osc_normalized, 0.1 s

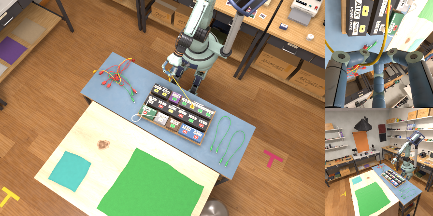R 371 -20 231, 58 -10 -81, 79 -14 59, 0, tips 0 -6 132, 5 2 133, -5 2 133. Base. Camera 1095 351 1626, -34 -18 -92, -52 85 2

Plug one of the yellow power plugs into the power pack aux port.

[-0.002, -0.017, -0.002, -0.012, 0.002, 0.013, 0.60, 0.000, 0.000, 0.000, 0.000, 0.000, 0.000, 0.000, 0.000, 0.000, 0.000, 0.000, 0.000]
